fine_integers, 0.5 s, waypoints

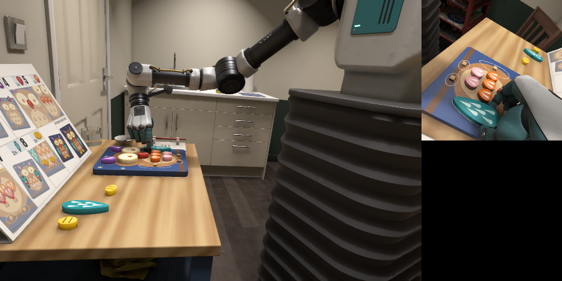R 368 -463 33, -19 7 -98, 35 94 -1, 17, tips 15 24 124, 15 68 125, 6 45 63, -10 43 56, -22 42 51. Base. Camera 595 309 305, -49 -83 -28, -87 48 9
36756,-46268,3285,-5241,-28925,-443,1735,1515,2405,12396,1500,6812,12550,644,4468,6280,-1046,4330,5568,-2201,4155,5082,0,0,0

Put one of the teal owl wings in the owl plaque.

37875,-44813,5784,-5282,-29069,-399,2182,1515,2105,12396,1502,7262,12549,644,4368,6780,-1046,4130,5968,-2201,4055,5482,-2,4,1
